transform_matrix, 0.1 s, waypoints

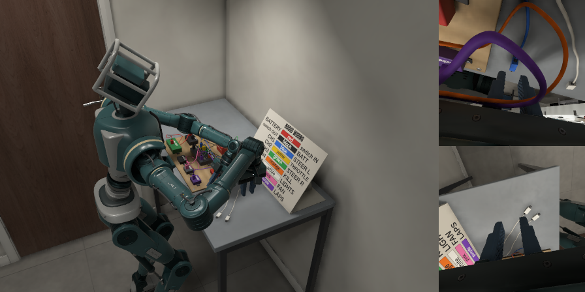R 358 -389 202, -1 8 -100, -100 0 1, 25. L 321 -141 43, -64 -9 -77, 15 -99 0, 21. Base. Camera -169 -1259 1109, 35 74 -57, 90 -43 -1
right matrix: -0.003 -1.000 -0.011 0.358 -0.997 0.002 0.080 -0.389 -0.080 0.011 -0.997 0.202; gripper: 0.025
left matrix: 0.758 0.149 -0.635 0.321 0.117 -0.989 -0.093 -0.141 -0.642 -0.004 -0.767 0.043; gripper: 0.021
base: 0.000 0.000 0.000

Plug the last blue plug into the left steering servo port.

right matrix: -0.002 -1.000 -0.007 0.358 -0.996 0.002 0.085 -0.389 -0.085 0.008 -0.996 0.202
left matrix: 0.743 0.176 -0.645 0.318 0.136 -0.984 -0.113 -0.143 -0.655 -0.004 -0.756 0.029
